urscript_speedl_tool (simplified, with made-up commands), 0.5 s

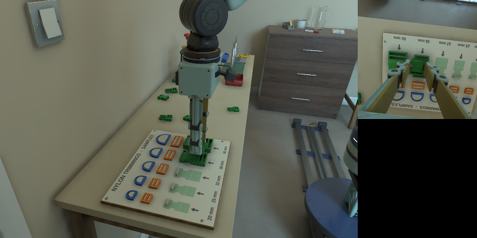R 58 414 624, 1 100 1, -30 2 -95, 40. Camera 484, 0 48 88, 100 -1 0

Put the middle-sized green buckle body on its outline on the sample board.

speedl(in_tool([-0.030, 0.137, 0.023, 0.00, 0.01, -0.04]), a=5)
rq_move(205)
